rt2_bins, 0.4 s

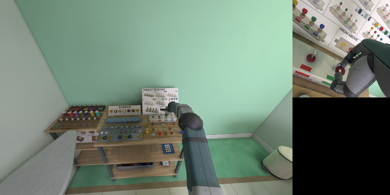R 801 39 83, 0 9 -100, 100 -10 0, 7, tips 18 31 107, 18 61 107, 6 45 63. Camera 30 180 764, 85 7 -52, 8 -100 0

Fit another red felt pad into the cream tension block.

0 145 129 130 128 128 128 255 128 128 128 128 128 128 128 128 128
